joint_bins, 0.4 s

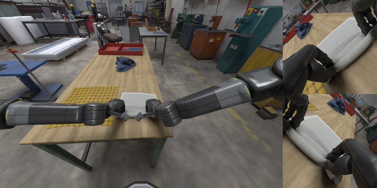R joints 123 26 -127 124 -142 58 -71, 493 -46 828, 17 7 -98, 96 22 18, 3, tips 17 39 125, 21 57 127, 3 57 126, -12 48 121, -28 49 109. L joints 106 46 -108 127 37 -63 85, 495 107 827, 17 -7 -98, -96 23 -18, 4, tips 16 -38 125, 21 -57 127, 4 -58 126, -13 -51 122, -28 -51 109. Torso joints 181. Base. Camera 166 0 1269, 74 -1 -67, -1 -100 0

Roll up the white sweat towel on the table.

138 129 136 96 226 100 54 0 128 129 128 127 127 127 128 127 128 128 128 128 128 128 128 147 118 132 95 219 134 81 0 128 128 128 128 128 128 128 128 128 128 128 128 128 128 128 128 128 128 128
